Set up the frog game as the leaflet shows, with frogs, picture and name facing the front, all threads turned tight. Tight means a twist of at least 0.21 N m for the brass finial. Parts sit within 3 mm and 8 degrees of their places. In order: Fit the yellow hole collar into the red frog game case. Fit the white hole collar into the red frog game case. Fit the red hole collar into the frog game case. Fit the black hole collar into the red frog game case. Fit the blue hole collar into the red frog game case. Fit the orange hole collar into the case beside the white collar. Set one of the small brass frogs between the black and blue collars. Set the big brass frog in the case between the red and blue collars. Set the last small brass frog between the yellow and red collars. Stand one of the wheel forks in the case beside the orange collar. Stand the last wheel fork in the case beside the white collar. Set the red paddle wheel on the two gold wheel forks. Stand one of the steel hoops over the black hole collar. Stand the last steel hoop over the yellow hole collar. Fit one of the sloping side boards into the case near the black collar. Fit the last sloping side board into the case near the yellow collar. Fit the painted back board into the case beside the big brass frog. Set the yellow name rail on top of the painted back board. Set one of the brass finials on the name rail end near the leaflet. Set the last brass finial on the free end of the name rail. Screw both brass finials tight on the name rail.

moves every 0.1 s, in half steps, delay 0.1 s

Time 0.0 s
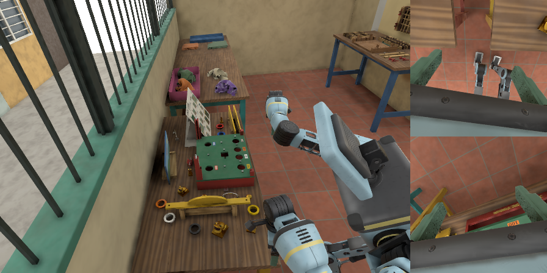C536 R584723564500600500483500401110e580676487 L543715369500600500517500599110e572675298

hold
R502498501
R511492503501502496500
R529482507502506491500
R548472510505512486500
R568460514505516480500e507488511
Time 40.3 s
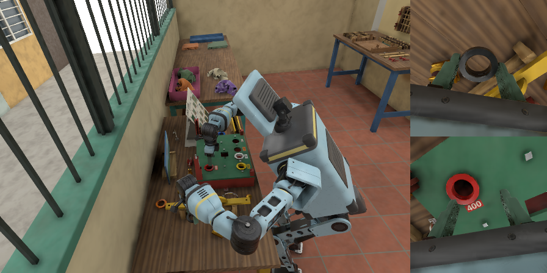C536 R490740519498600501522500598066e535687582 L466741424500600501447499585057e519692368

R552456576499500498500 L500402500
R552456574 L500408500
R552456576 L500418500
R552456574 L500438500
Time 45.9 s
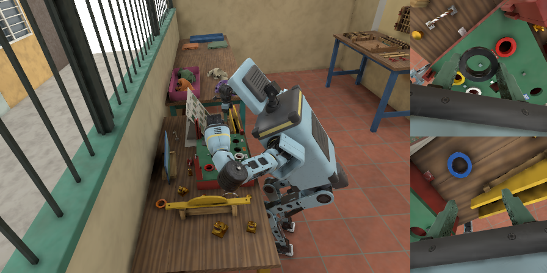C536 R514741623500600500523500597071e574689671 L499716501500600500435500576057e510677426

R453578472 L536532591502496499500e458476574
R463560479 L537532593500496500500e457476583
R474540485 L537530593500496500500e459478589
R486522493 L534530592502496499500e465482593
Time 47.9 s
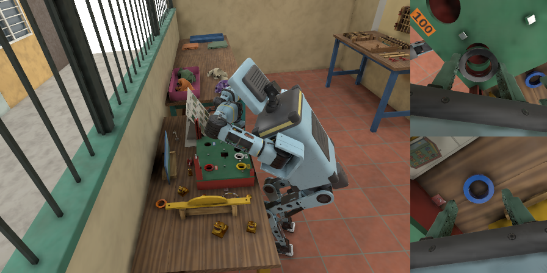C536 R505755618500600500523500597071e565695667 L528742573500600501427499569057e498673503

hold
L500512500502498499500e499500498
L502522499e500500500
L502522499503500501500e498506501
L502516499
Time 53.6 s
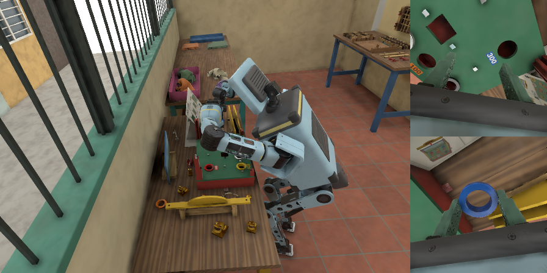C536 R505733617500600500522500597056e563684664 L491727555500600502427499568071e493673475

R464460426502488499500 L412500441
R460484415500488500500 L418502435498500501500e500510454
R457496409500486500500 L425500430e503506455
R457500409501486502500 L430498426e505508450
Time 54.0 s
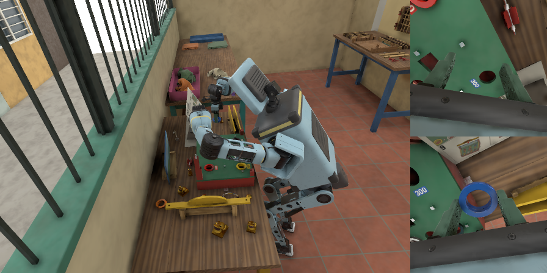C536 R497726600501600500513500599056e550680651 L472728542500600501427499568071e492676465

R457502408501486502500 L435500419e506512448
R457502408498486501500 L440500415e510508446
R458514411498486501500 L441500412
R462528420501488502500 L444500413
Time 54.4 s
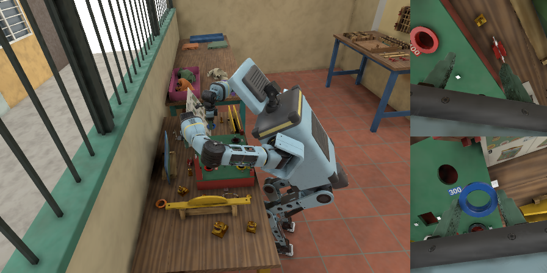C536 R487726580501600500503500600056e538680634 L458727524500600501427499568071e494678454

R474552444501492502500 L444502413
R484566468498494501500 L442500414
R493562488 L444500413
R498544496 L444500413498500501500
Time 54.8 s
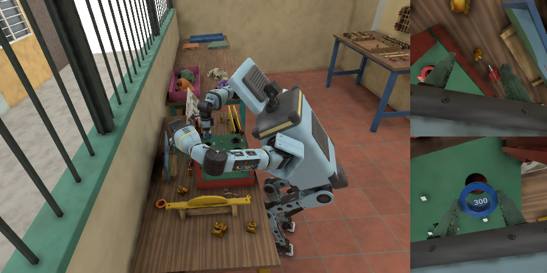C536 R482738569500600500496500600056e533687627 L445727505500600502427499568071e496682445

R502522499 L444500413e506502484
R500506500 L444500413
L444498413
L444504413
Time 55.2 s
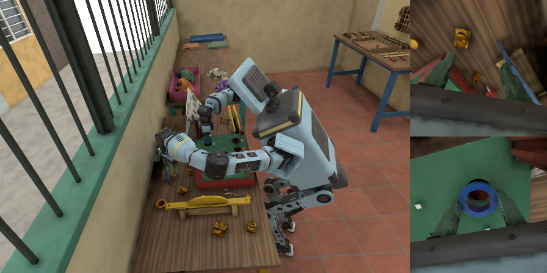C536 R482742569500600500497500600056e533688627 L433727486500600501427499568071e497683443

L443510416
L447524420
L462554440
L476582463
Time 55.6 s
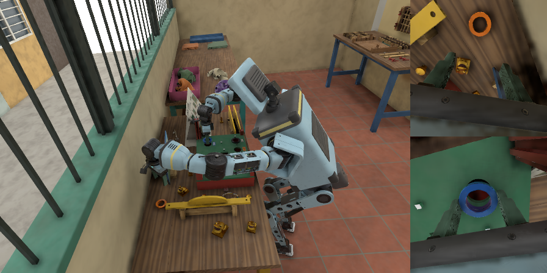C536 R482742569500600500497500600056e533688627 L421731468500600501427499568071e495687446

L489594483
L496588495
L500568500499500503500
L501546502
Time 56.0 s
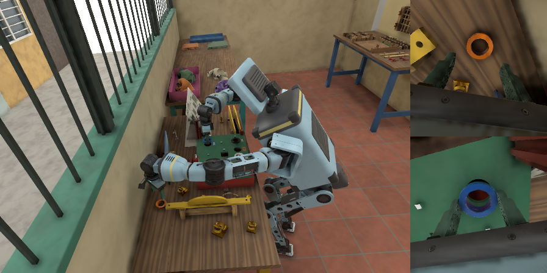C536 R482742569500600500496500600056e533688627 L419748465500600501427499568071e494694445

L501524502
hold
hold
L500500500
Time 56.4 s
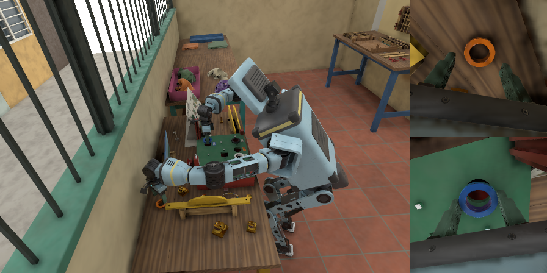C536 R482742569500600500497500600056e533688627 L419755465498600501427498568071e494697444

R500502500
R500512500
R500522500
R500522500
R500516500
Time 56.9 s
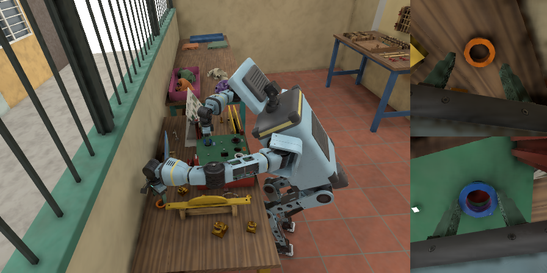C536 R482746569500600500496500600056e533690627 L419755465499600501427499568071e494697444

R500514500
R500514500
R500516500
R500514500
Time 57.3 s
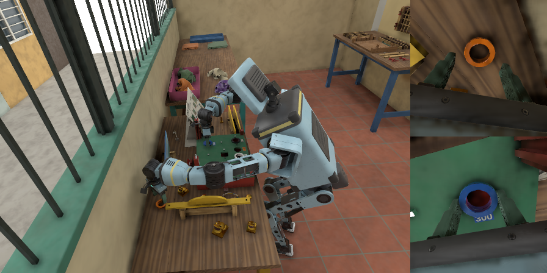C536 R482749569500600500496500600056e533692627 L419755465499600501427499568071e494697444

R500508500
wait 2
R500504500
R500502500500500500510
hold
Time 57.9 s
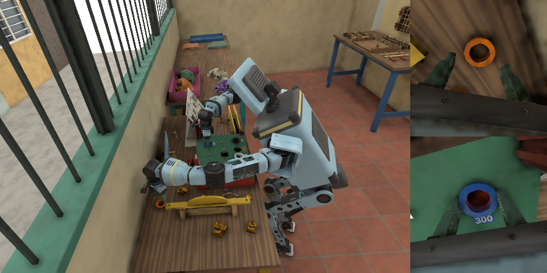C536 R482749569500600500497500600057e532692627 L419755465498600501427498568071e494697444

hold
hold
R500500500 L500504500
R500490500 L498520501499500498500
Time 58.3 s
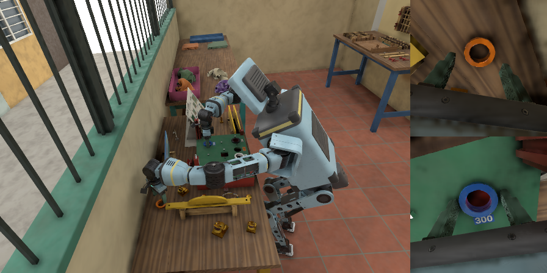C536 R482749569500600500497500600066e533692627 L419755465498600501427498568071e494697444

R500478500 L497536503
R498476501e501482497 L497540503
R500480500e502482499 L498534501e498508505
R502488499 L500528500
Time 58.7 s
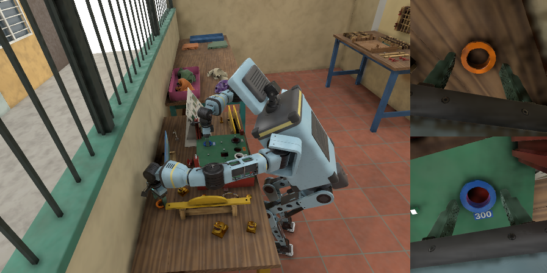C536 R482745569500600500497500600066e533689627 L418763465500600500427500568071e493700446

L500522500
L500516500
hold
hold
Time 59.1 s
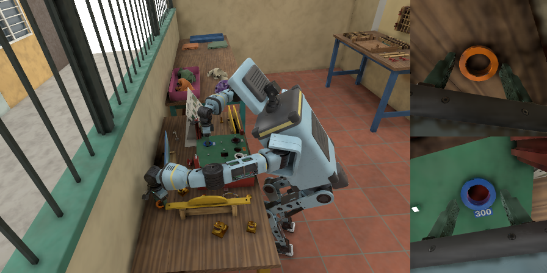C536 R482744569500600500497500600066e533688627 L418766465499600500427499568071e493701447

L502500499498500501460
L500500500498500501460
L500500500500500500460
hold
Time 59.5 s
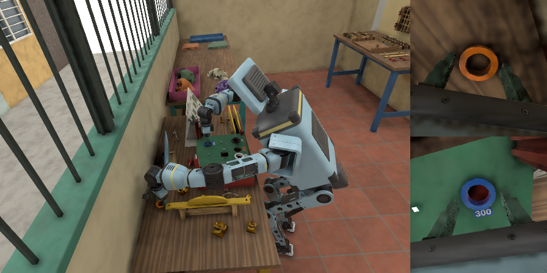C536 R482744569500600500497500600066e533688627 L418766465499600500427500568071e493701447

hold
L500500500500500500460
L500500500500500500490
L500500500500500500490
L500496500500500500490
L500480500
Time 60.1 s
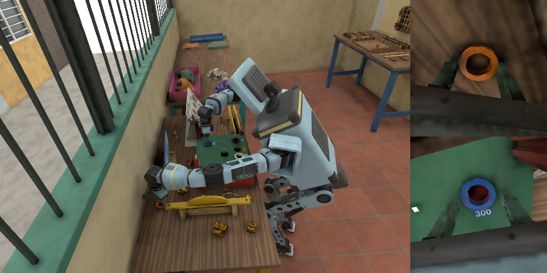C536 R482744569500600500497500600066e533688627 L418766465499600500427500568057e493701446

L500460500
L500444500
L500440500
L500450500
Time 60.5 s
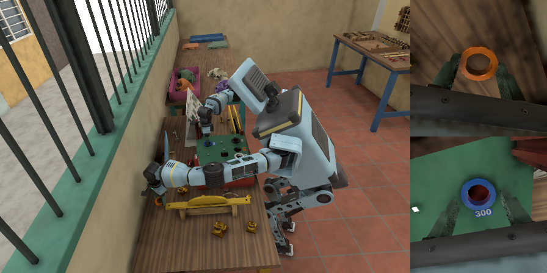C536 R482744569500600500497500600066e533688627 L418757465499600500427499568057e494696446

L500466500
L500484500
hold
hold
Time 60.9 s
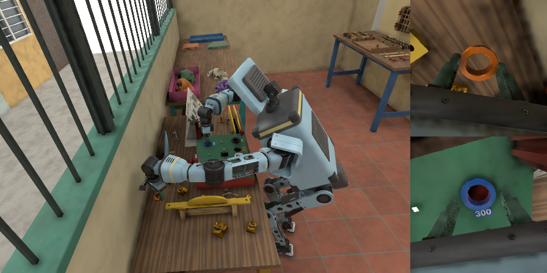C536 R482744569500600500497500600066e533688627 L418751465499600500427499568057e494695446

R500474500 L500470500
R500444500 L500440500
R500418500 L502414504
R500406500 L507404512
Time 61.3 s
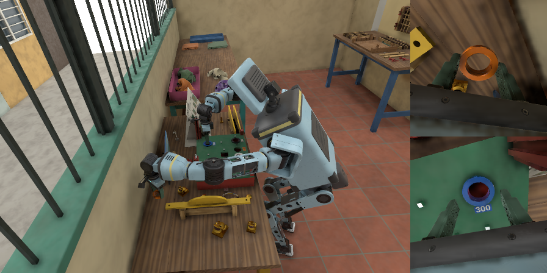C536 R482738569500600500497500600066e533686627 L418744465499600500427499568057e494692446

R500398500 L522414536
R500398500 L538438560
R503398503 L552468578
R508402508 L558490586e509486485
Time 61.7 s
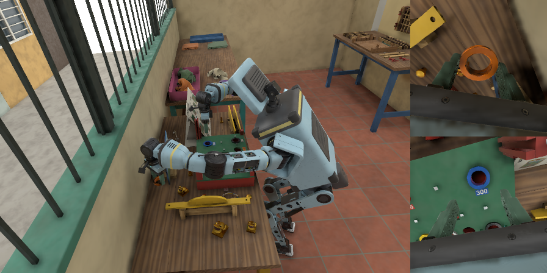C536 R482714569500600499497501600066e536673623 L424726475499600499427499568057e496683445

R523416529 L560500590e508486492
R541436552 L560500590e502486504
R556464570 L564500590
R561488578 L569500586
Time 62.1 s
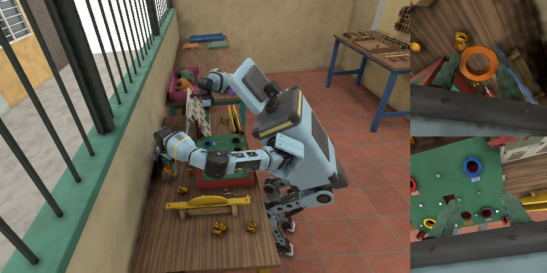C536 R487699575500600500496500600066e540667626 L436725491499600499427500568057e497681445

R564500579e554500588 L574500577
R564502579 L579500573
R566500580 L584498566
R565500581 L588500560
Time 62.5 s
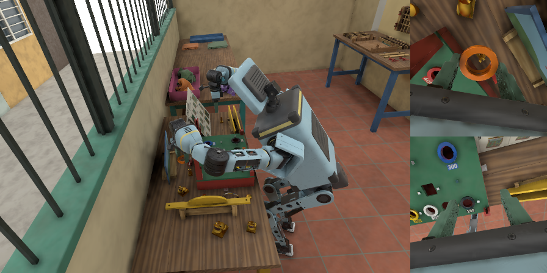C536 R503697595499600500496500600066e555668649 L454725511498600499427499568057e497679446

R565500581 L591500555e501486508
R566500579 L594500554e501482513
R566500579 L595498551e499484518
R565500581 L595500551e497482525
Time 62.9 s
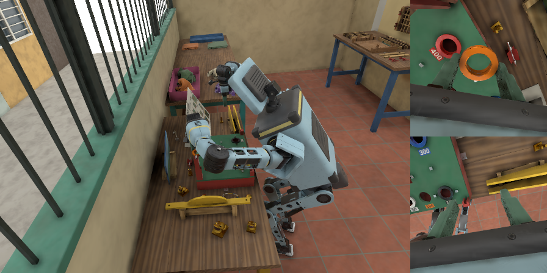C536 R517697612499600499496501600066e570672664 L475725523498600499427499568057e497675449

R565500581501500497500 L593500552e497480529
R564498579 L593498552e496480541
R560500575 L595500551e496478547
R554500566e576512526 L593498552e498474553
